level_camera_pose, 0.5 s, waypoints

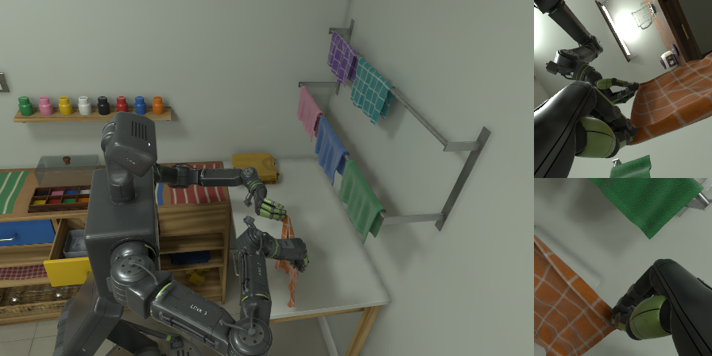R 183 936 813, 33 94 11, 89 -35 31, 0, tips 13 38 125, 18 46 124, 4 47 125, -13 47 122, -28 49 109. L 143 945 1021, 87 11 -47, 46 12 88, 0, tips 14 -44 124, 23 -47 125, 4 -51 127, -13 -47 122, -27 -49 109. Base. Camera 1383, 6 60 79, 100 -10 0
R546734453533594511589465531000t500500500i500500500m500500500r500500500l500500500 L536736505587511453546512588000t500500500i500500500m500500500r500500500l500500500 B500500500

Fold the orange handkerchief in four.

R532734456523597507592476530000t505524490i501489496m501494497r500501500 L522736508585527456539523589000t504479491i497510495m501510495
